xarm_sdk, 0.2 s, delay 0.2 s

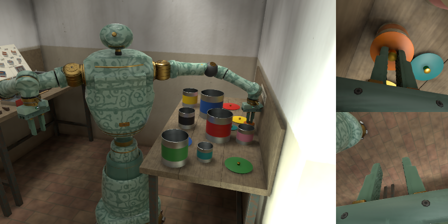R 383 -376 1066, 1 0 -100, 77 -64 0, 33. L 216 779 898, 0 1 -100, -27 -96 -1, 13. Base. Camera 1383 -92 1537, -88 25 -39, 27 96 1
right.set_servo_cartesian([383.4, -375.5, 1066.4, 179.8, -0.4, 50.5])
right.set_gripper_position(252)
left.set_servo_cartesian([215.7, 779.0, 898.1, -179.4, 0.4, -15.7])
left.set_gripper_position(102)
base.move(0.0, 0.0, 0.0)

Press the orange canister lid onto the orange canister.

right.set_servo_cartesian([383.3, -375.6, 1066.3, 179.8, -0.4, 50.5])
left.set_servo_cartesian([216.0, 778.5, 879.4, -179.4, 0.4, -15.7])
left.set_gripper_position(3)
